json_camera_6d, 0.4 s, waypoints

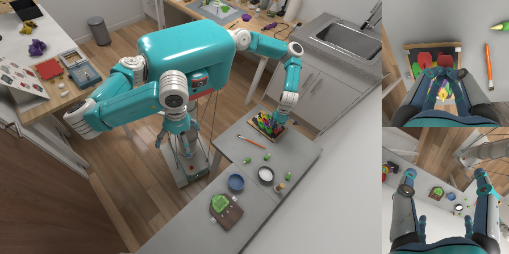R -42 31 610, -1 55 84, 89 -38 26, 126, tips 0 -73 123, 72 0 123, 0 72 123, -72 0 123. L 487 -3 1068, 4 63 77, -11 77 -62, 1, tips 0 6 123, 7 0 123, 0 -9 124, -9 0 124. Base. Camera 965, 1 -55 -83
{"right": {"position": [-0.042, 0.031, 0.610], "rotation": [-0.458, -0.745, 0.486, 0.889, -0.379, 0.257], "gripper": 0.126, "thumb": [0.000, -0.073, 0.123], "index": [0.072, 0.000, 0.123], "middle": [0.000, 0.072, 0.123], "ring": [-0.072, 0.000, 0.123]}, "left": {"position": [0.487, -0.003, 1.068], "rotation": [0.993, 0.059, -0.105, -0.113, 0.774, -0.623], "gripper": 0.001, "thumb": [0.000, 0.006, 0.123], "index": [0.007, 0.000, 0.123], "middle": [0.000, -0.009, 0.124], "ring": [-0.009, 0.000, 0.124]}, "base": [0.000, 0.000, 0.000]}

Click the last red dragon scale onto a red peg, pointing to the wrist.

{"right": {"position": [-0.042, 0.032, 0.609], "rotation": [-0.458, -0.744, 0.486, 0.889, -0.379, 0.257], "gripper": 0.126, "thumb": [0.000, -0.073, 0.123], "index": [0.072, 0.000, 0.123], "middle": [0.000, 0.072, 0.123], "ring": [-0.072, 0.000, 0.123]}, "left": {"position": [0.497, 0.001, 1.085], "rotation": [0.993, 0.055, -0.103, -0.108, 0.776, -0.621], "gripper": 0.000, "thumb": [0.000, -0.002, 0.119], "index": [-0.004, 0.000, 0.117], "middle": [0.000, 0.006, 0.115], "ring": [0.003, 0.000, 0.118]}, "base": [0.000, 0.000, 0.000]}
